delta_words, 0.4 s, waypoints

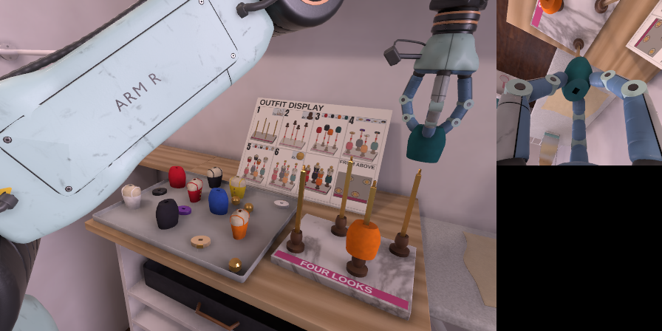R 324 102 487, 0 100 -2, 51 1 86, 32, tips 0 -25 146, 20 11 146, -21 12 146. Base. Camera 385, 1 36 93, 100 -3 0

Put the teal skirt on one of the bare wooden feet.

R down 9 tipaway 0 close 15t500511495i488491494m511492494 B500500500
